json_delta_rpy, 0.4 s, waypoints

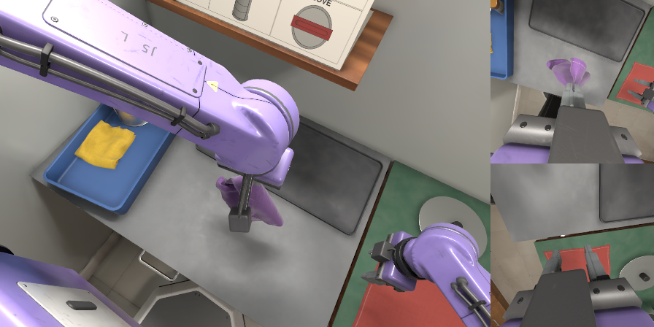R 455 -288 152, -1 8 -100, 100 9 0, 46. L 408 2 353, 20 4 -98, 19 -98 0, 2. Base. Camera 219 -79 798, 40 22 -89, 55 -84 4

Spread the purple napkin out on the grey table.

{"right": {"position": {"x": 0.1, "y": 0.1, "z": 0.0}}, "left": {"position": {"x": 0.2, "y": 0.1, "z": -0.2}, "grip": 0.00}}
